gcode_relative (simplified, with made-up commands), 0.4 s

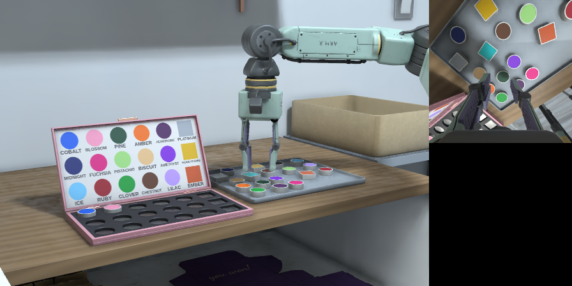R 642 119 61, 0 1 -100, -68 -73 -1, 39. Base. Camera -332 812 345, 84 -50 -20, -52 -86 -1

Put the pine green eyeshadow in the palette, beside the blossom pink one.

G91 G1 X1.2 Y-8.1 Z-12.2 A0.0 B0.1 C-1.9 S39.5
